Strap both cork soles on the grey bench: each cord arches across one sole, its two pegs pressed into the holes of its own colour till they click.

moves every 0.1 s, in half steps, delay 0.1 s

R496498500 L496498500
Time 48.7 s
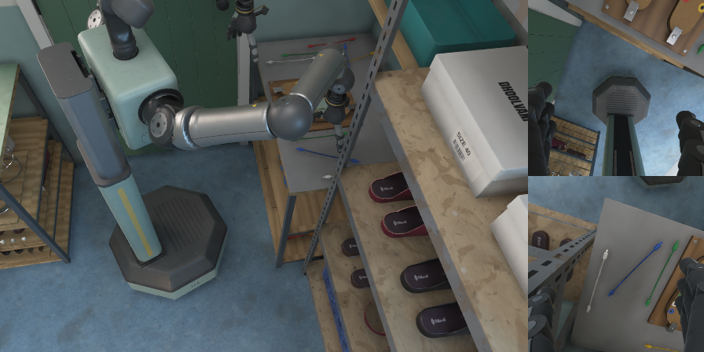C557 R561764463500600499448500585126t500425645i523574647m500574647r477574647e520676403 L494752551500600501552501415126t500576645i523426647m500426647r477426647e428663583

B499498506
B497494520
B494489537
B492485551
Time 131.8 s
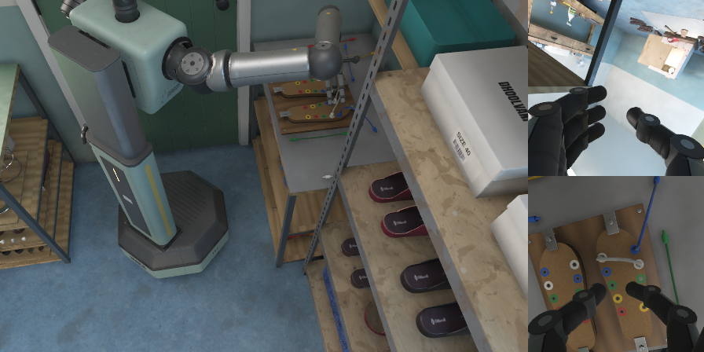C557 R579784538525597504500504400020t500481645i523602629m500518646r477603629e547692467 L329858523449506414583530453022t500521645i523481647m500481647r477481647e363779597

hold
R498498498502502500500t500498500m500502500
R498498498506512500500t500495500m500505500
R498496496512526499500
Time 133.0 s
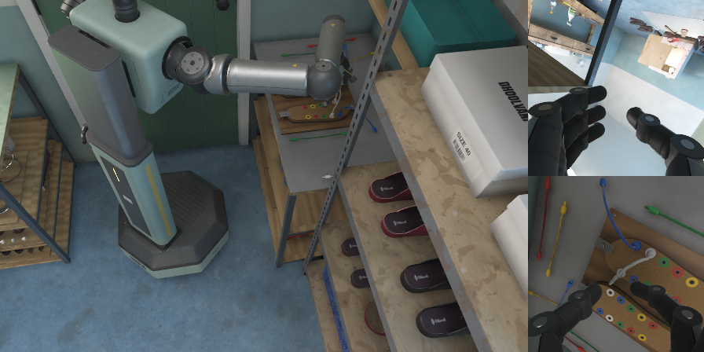C557 R585782534532594514421535449030t500476645i523602629m500523646r477603629e546698453 L329858523449506414583530453022t500521645i523481647m500481647r477481647e363779597

R525494481526570507500
R525496481526568507500
R529500479526568507500
R531500481528568505500
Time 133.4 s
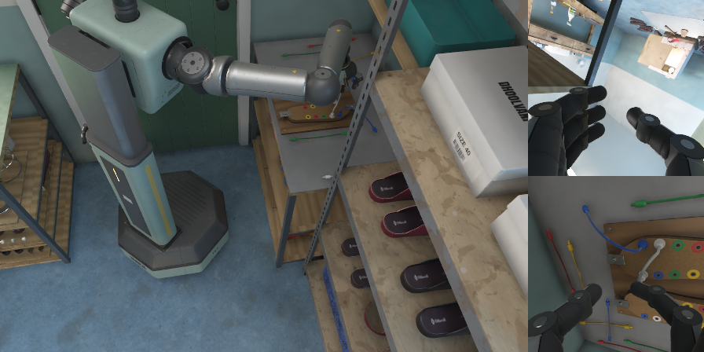C557 R592781530535592515406535503030t500476645i523602629m500523646r477603629e546701450 L329858523449506414583530453022t500521645i523481647m500481647r477481647e363779597

R529502481526568505500
R531502481528568505500
R531506481528568505500
R531510481526568505500e500504500
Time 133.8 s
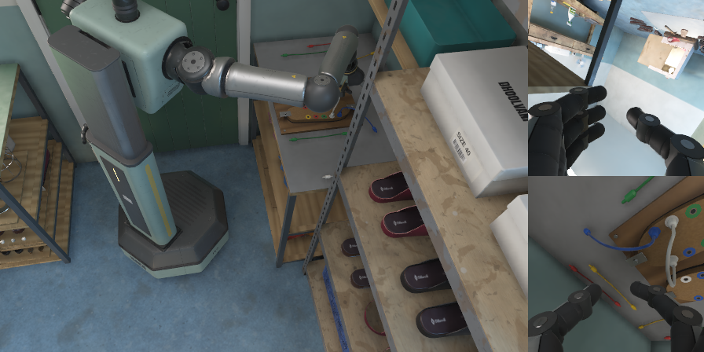C557 R598782526539591515417527549030t500476645i523602629m500523646r477603629e545703448 L330858523449506414583530453022t500521645i523481647m500481647r477481647e363779597

R533514481526568505500e502500506
R535516481528568505500e502504504
R537520480528568505500e504506508
R537524480526566507500
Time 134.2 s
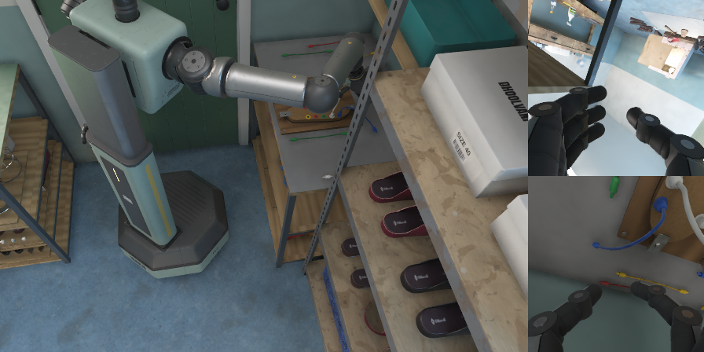C557 R607787521542590512459507591030t500476645i523602629m500523646r477603629e545704448 L330858523449506414583530453022t500521645i523481647m500481647r477481647e363779597

R537532478524566511500
R539540478521566513500
R543546480515562517500
R547550478511558520500
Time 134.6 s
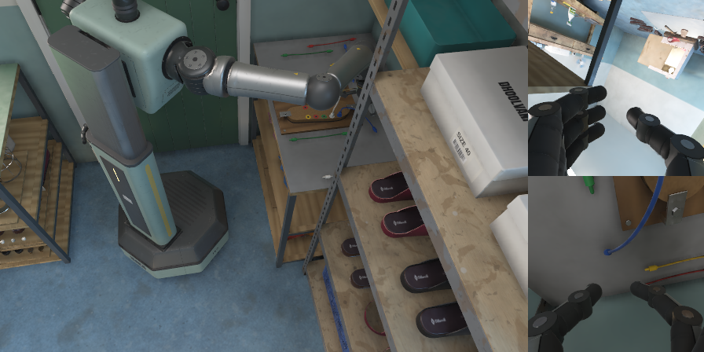C557 R617796516537593506507491599030t500476645i523602629m500523646r477603629e548706455 L330858523449506414583530453022t500521645i523481647m500481647r477481647e364779597

R549548480507548522500
R545538484503536522500
R536526490501524518500
R526512495501512512500
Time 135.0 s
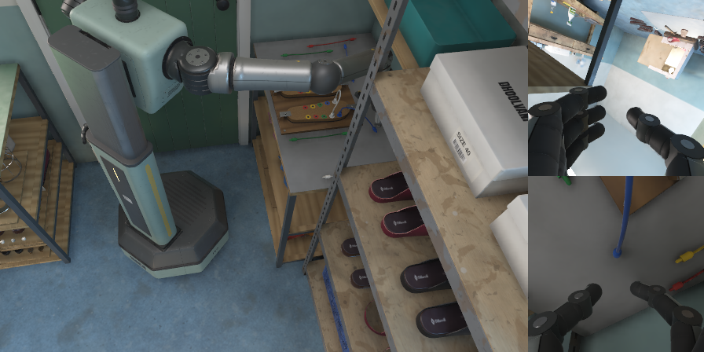C557 R625805513524597500535492593030t500476645i523602629m500523646r477603629e550710471 L330858523449506414583530453022t500521645i523481647m500481647r477481647e364779597

R512502497500506506500
R502496496500502500500
hold
hold
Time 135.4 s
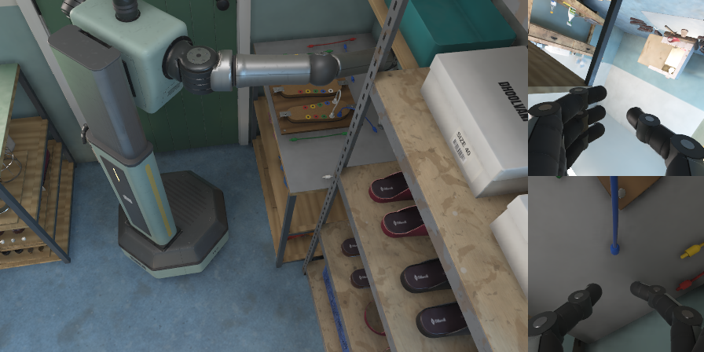C557 R628806513520598500539492592030t500476645i523602629m500523646r477603629e549713482 L329858523449506414583530453022t500521645i523481647m500481647r477481647e363779597

hold
hold
R496498502
R494496502
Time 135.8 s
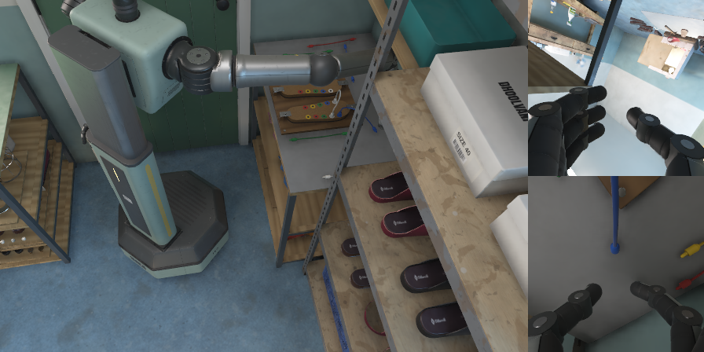C557 R628806513520598500539492592030t500476645i523602629m500523646r477603629e549713482 L330858523449506414583530453022t500521645i523481647m500481647r477481647e363779597

hold
hold
hold
R486514505
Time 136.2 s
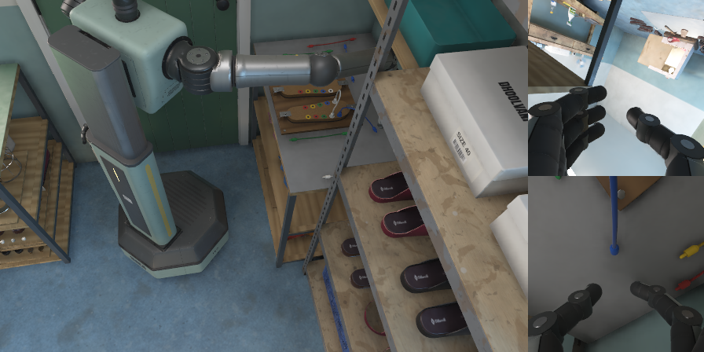C557 R628806513520598500539492592030t500476645i523602629m500523646r477603629e550713482 L330858523449506414583530453022t500521645i523481647m500481647r477481647e363779597

R474530511500498500500
R469536513
R474530511500498498500
R484516507
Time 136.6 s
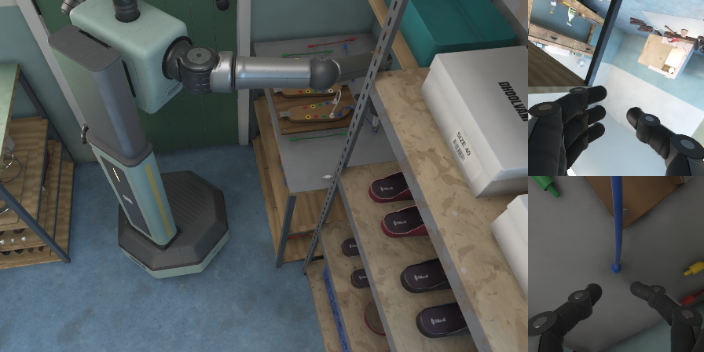C557 R623813516521598500538492592030t500476645i523602629m500523646r477603629e550715478 L330858523449506414583530453022t500521645i523481647m500481647r477481647e363779597

hold
R496496500
Re502494506
hold
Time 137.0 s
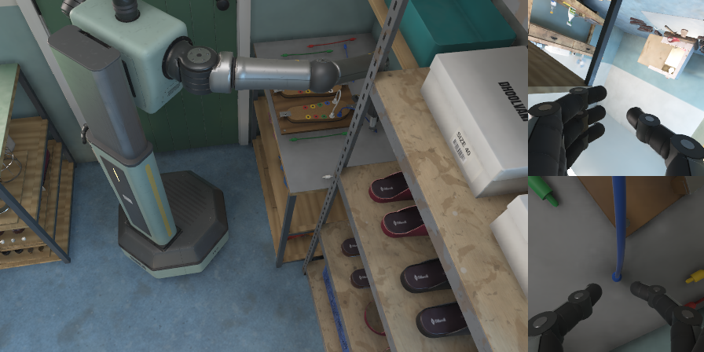C557 R622814516521598500537492592030t500476645i523602629m500523646r477603629e550715478 L330858523449506414583530453022t500521645i523481647m500481647r477481647e364779597

hold
R498512502
R500524502498500500500t500502500m500499500
R502528500t500503499i500500501m500496499r500499501
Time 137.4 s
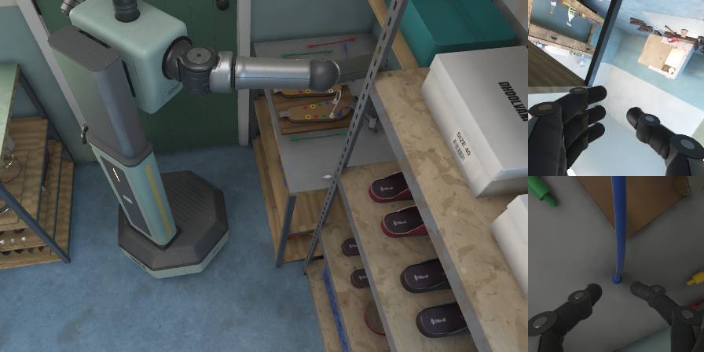C557 R623817516521598499537493592029t500476645i523602629m500523646r477603629e549716480 L329858523449506414583530453022t500521645i523481647m500481647r477481647e364779597

R502524500t500509497i500497503m500486496r500496504
R502516498t500502500i500500501m500498500r500501500
R500506500t500504499m500495499r500499500
R498502500t500512496i500499501m500484494r500498501
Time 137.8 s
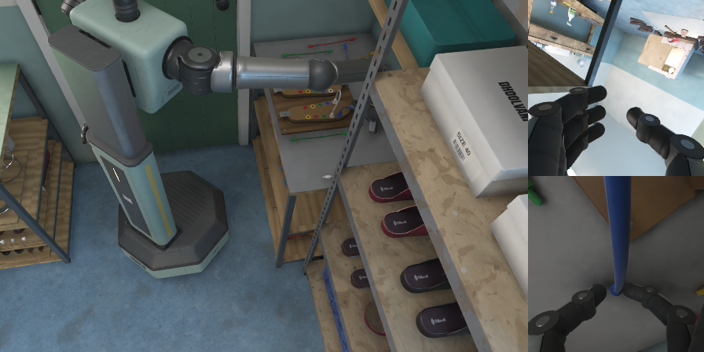C557 R624821516521598499537493593018t500481644i523601631m500516645r477602630e549719483 L330858523449506414583530453022t500521645i523481647m500481647r477481647e364779597

Rt500500501i500502498m500499500r500501499
Rt500497502m500506503r500502498
Rt500499501i500501499m500500501r500505495
Rt500512496i500499501m500482493r500502498
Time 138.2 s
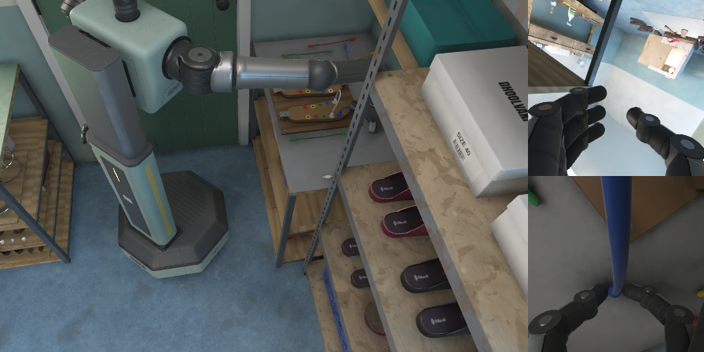C557 R624822516521598499537493593017t500481644i523600631m500516646r477598633e549720483 L330858523449506414583530453022t500521645i523481647m500481647r477481647e364779597

Rt500523489i500496503m500466481r500499501
Rt500499501i500502498m500503502r500505496
Rt500508497i500501499m500490496r500504497
Rt500517492i500497502m500476487r500501499
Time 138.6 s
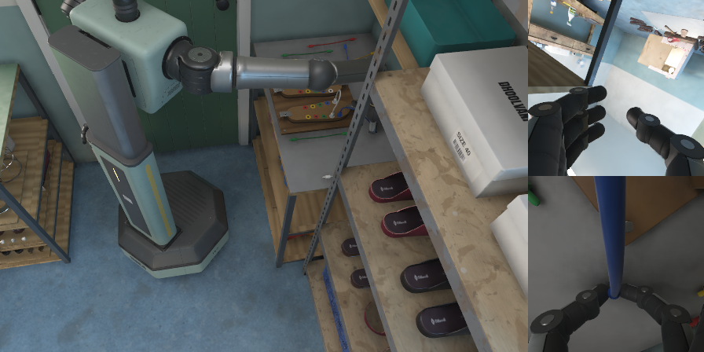C557 R624822516521598499537493593009t500484644i523600632m500511645r477600632e549720483 L330858523449506414583530453022t500521645i523481647m500481647r477481647e364779597

Rt500517492i500494505m500475486r500495504
Rt500517493i500494505m500475487r500493505
Rt500511496i500493505m500483492r500494505
Rt500510497i500493505m500485494r500493505
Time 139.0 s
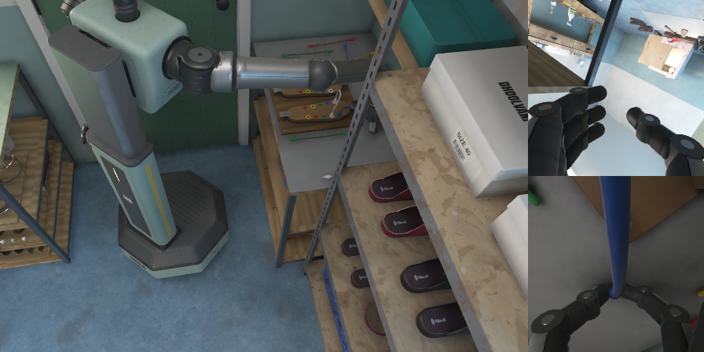C557 R624822516521598499537493593007t500485643i523594636m500510645r477594636e549720483 L330858523449506414583530453022t500521645i523481647m500481647r477481647e364779597

Ri500493504r500493504
R496492500500498500500t500510496i500493504m500485493r500495503
R494472506496494500500r500495503
R491448516492486498500i500494503r500493504
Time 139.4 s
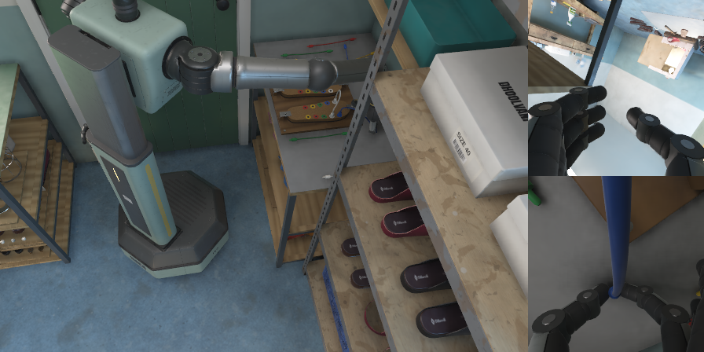C557 R623819517521598498535494593007t500485644i523586641m500510645r477587640e549718483 L330858523449506414583530453022t500521645i523481647m500481647r477481647e364779597

R480426535486472493500i500494503r500494503
R470416549480458491500
R462420556479448487500t500511495i500496502m500482491r500497501
R455430560477440483500i500497501r500497501
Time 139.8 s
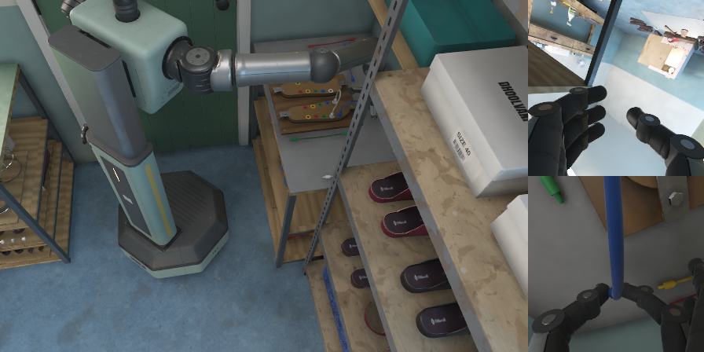C557 R618803526528596493507505600007t500485644i523580644m500510645r477581644e550707482 L329858523449506414583530453022t500521645i523481647m500481647r477481647e364779597

R451440560477436481500t500510496m500484493r500497501
R450450556477436483500
R446460548475434485500t500513494m500480490
R442468542473430487500t500515493m500477487
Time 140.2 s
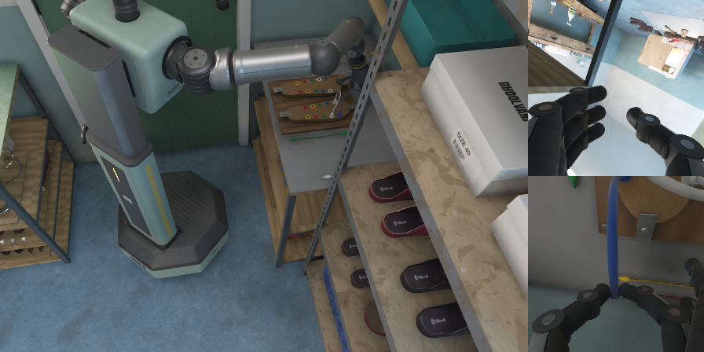C557 R608792539544590494461525589007t500485644i523578645m500510645r477578645e549700480 L329858523449506414583530453022t500521645i523481647m500481647r477481647e364779597

R441476531472430489500t500518491m500473484
R441484523472432491500t500520490m500470482
R443490518470432493500t500523488m500467479e496482494
R445496514468432495500t500524487m500466477e498492494
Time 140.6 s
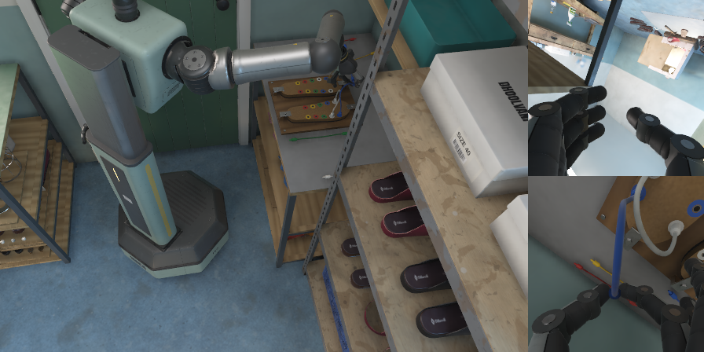C557 R596789545552586501426544550006t500486644i523578645m500510645r477578645e549696478 L329858523449506414583530453022t500521645i523481647m500481647r477481647e363779597

R447502512466432495500m500465477e500502494
R452506508464432496500
R456510506460434498500
R462512506456438500500
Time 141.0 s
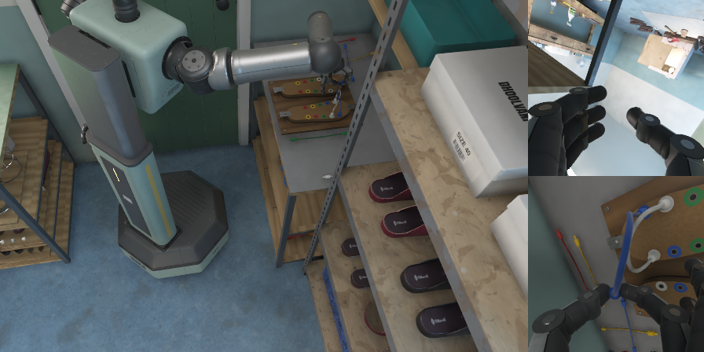C557 R586790547552585504415552495006t500486643i523578645m500510645r477578645e548695478 L329858523449506414583530453022t500521645i523481647m500481647r477481647e363779597

R466516507452442502500
R470520507448444504500
R474522507446448508500
R478524507443450512500e480498591
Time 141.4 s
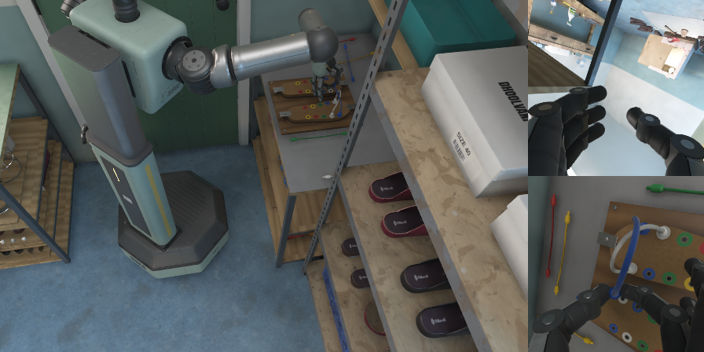C557 R579795548550586493428537442006t500486643i523578645m500510645r477578645e547694491 L329858523449506414583530453022t500521645i523481647m500481647r477481647e363779597

R484528505443454514500e474504597
R488530503445460514500e470516597
R488534499451466514500e470526587
R492534498461474512500
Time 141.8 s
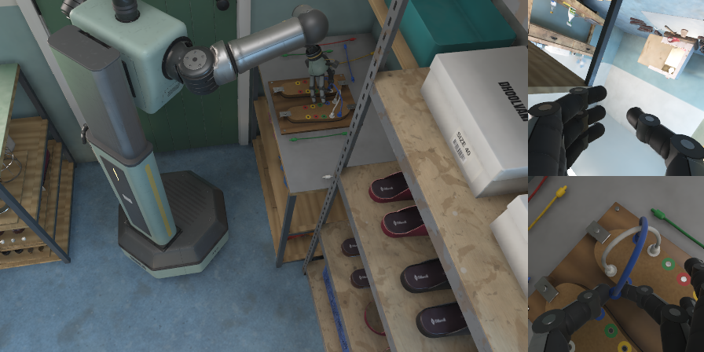C557 R577801549546585475446504416006t500486643i523578645m500510645r477578645e542695506 L329858523449506414583530453022t500521645i523481647m500481647r477481647e363779597

R496534494476482507500
R498528492488490501500t500521489i500499500m500467479r500499501
R498516494494496500500t500516493i500498501m500475486r500497501
Rt500510496i500497502m500483492r500496502
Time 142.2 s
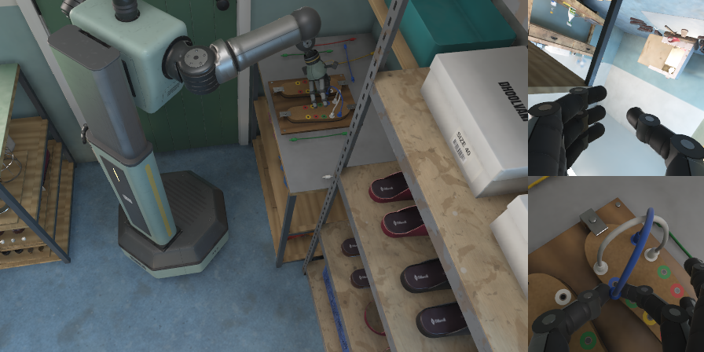C557 R576808548546582466457487411006t500486643i523577645m500510645r477577645e538701517 L329858523449506414583530453022t500521645i523481647m500481647r477481647e363779597

R498498498t500509497i500499501m500484493r500498501
Rr500501500
Rt500510496i500501499
hold
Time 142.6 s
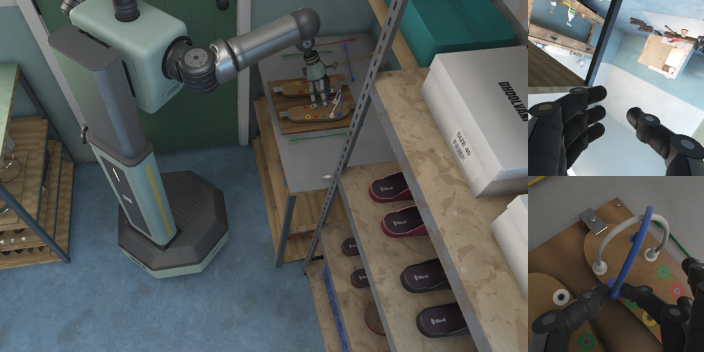C557 R576808548546582466457487411007t500485644i523576646m500510645r477577646e538701517 L329858523449506414583530453022t500521645i523481647m500481647r477481647e363779597

R500498498
hold
R500500496
hold
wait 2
